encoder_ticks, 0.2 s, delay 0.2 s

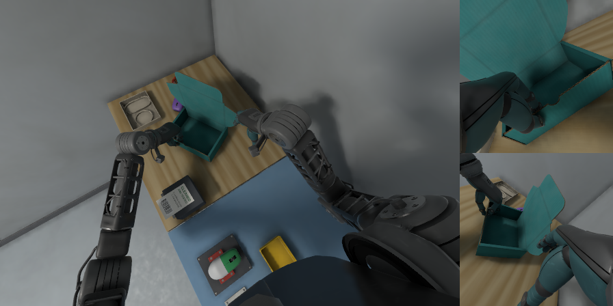R joints 0 19 -8 144 11 -104 21, 406 -219 201, 0 0 -100, 100 0 0, 96, tips 15 -12 123, 21 106 124, 4 106 125, -13 107 122. L joints 37 11 -41 76 51 -62 -30, 585 -15 58, 3 -7 -100, -45 89 -7, 0, tips 16 -38 124, 23 -50 126, 4 -51 124, -13 -50 122. Torso joints 388. Base. Camera 208 -30 727, 31 -19 -93, -53 -85 0
2054,2269,1958,3684,2172,863,2285,96,15,-12,123,21,106,124,4,106,125,-13,107,122,2467,2176,1578,2916,2628,1340,1705,0,16,-38,124,23,-50,126,4,-51,124,-13,-50,122,388,0,0,2048

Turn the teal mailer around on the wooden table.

2054,2269,1958,3684,2172,863,2285,96,15,-12,123,21,106,124,4,106,125,-13,107,122,2361,2210,1579,3093,2430,1337,1970,0,18,-60,114,19,-36,120,4,-48,122,-12,-46,120,388,0,0,2048
